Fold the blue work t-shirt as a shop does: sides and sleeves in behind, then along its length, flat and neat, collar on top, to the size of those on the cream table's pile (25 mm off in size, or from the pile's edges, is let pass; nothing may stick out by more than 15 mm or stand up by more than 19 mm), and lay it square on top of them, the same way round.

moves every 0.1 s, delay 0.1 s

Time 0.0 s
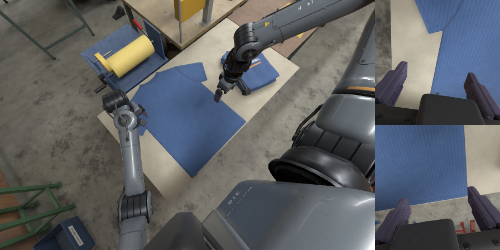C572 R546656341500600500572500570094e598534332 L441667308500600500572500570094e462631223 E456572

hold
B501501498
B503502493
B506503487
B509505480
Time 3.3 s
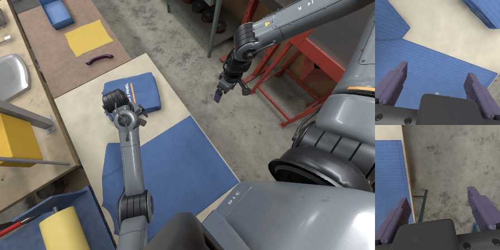C572 R546656341500600500572500570094e597534333 L441667308500600500572500570094e463631222 E456572

B519511459
B516509464
B513508470
B510507477
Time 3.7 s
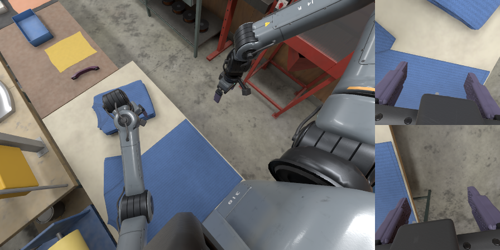C572 R546656341500600500572500570094e597534332 L441667308500600500572500570094e462631222 E456572

B507505484
B504503490
hold
hold
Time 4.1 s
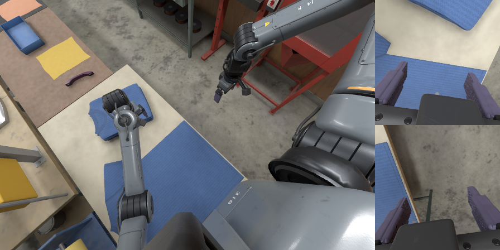C572 R546656341500600500572500570094e598534332 L441667308500600500572500570094e462631223 E456572

hold
hold
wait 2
R499501499500500501500
R497502497499500502500
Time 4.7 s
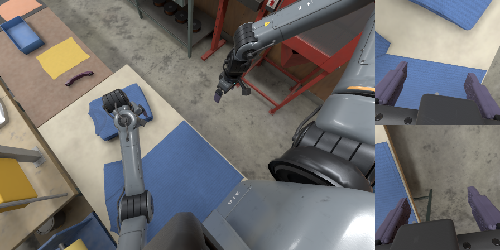C572 R546656341500600500572500570094e598534332 L441667308500600500572500570094e462631223 E456572

R495504495498499503500
R493505493498499504500e507512501
R492506491497499505500e512515500
R490508489497499507500e513516499
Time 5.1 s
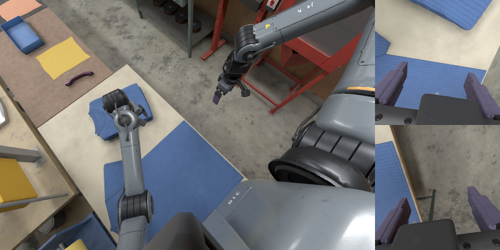C572 R544658339496600498571505570094e600537332 L441667308500600500572500570094e462631223 E456572

R488508488497499508500e515519498
R486508487497500509500e518522497
R484507486496500510500e519524496
R484506486496500511500e519526494
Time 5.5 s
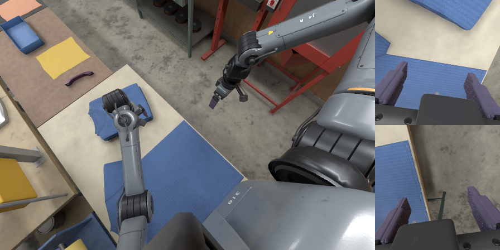C572 R538661334484598493569516570094e607545331 L441667308500600500572500570094e462631223 E456572

R483506486497500511500e522530492
R482505487498500512500e522531490
R482504491499502513500e523532487
R482502497500503513500e524533482
